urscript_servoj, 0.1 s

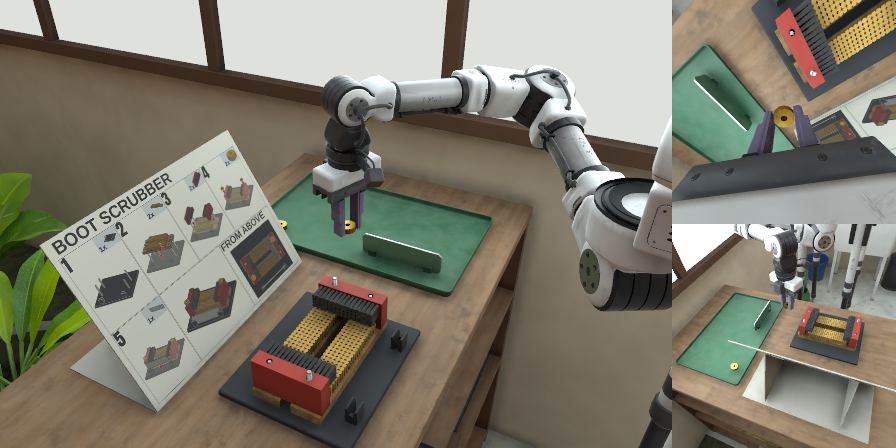R joints 55 106 -76 112 -70 96 -105, 673 33 167, 0 0 -100, 25 97 0, 27. Torso joints 591. Base. Camera 203 733 729, 48 -68 -55, -82 -57 -2
servoj([0.9543, 1.8548, -1.3343, 1.9509, -1.2189, 1.6729, -1.8379])
rq_move(193)
set_torso([0.591])
set_base([0.000, 0.000, 0.0000])

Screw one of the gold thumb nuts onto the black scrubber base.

servoj([0.8893, 1.8362, -1.3441, 1.9351, -1.2412, 1.6771, -1.9585])
rq_move(254)
